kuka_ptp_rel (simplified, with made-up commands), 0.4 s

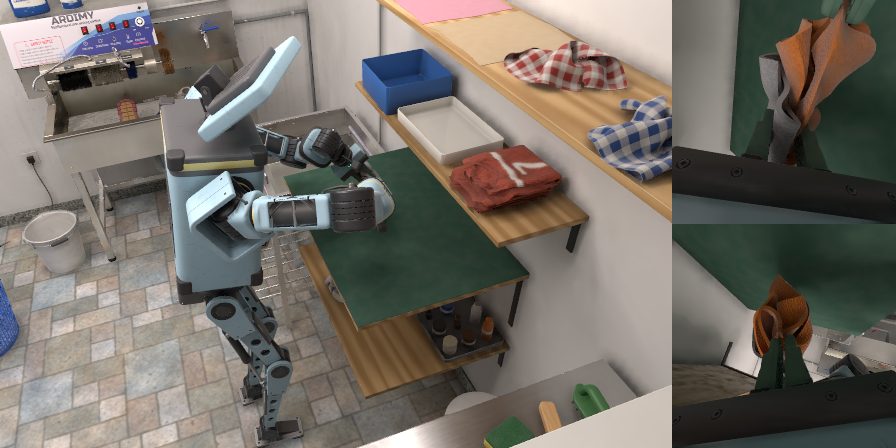R joints 129 42 -139 122 -30 -2 91, 437 -77 1069, 33 77 -55, -88 3 -48, 5. L joints 60 10 -55 117 17 -115 -28, 460 33 1063, 63 0 -78, -78 -1 -63, 24. Torso joints 509. Base. Camera -31 -1358 2092, 20 75 -64, 95 -30 -5

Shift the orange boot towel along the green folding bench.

R: PTP_REL {A1 0.02, A2 -0.10, A3 -0.01, A4 -0.01, A5 0.04, A6 -0.08, A7 -0.01}
R: GRIP(18.7)
L: PTP_REL {A1 -0.02, A2 0.02, A3 0.09, A4 -0.05, A5 0.08, A6 0.05, A7 0.02}
L: GRIP(21.7)
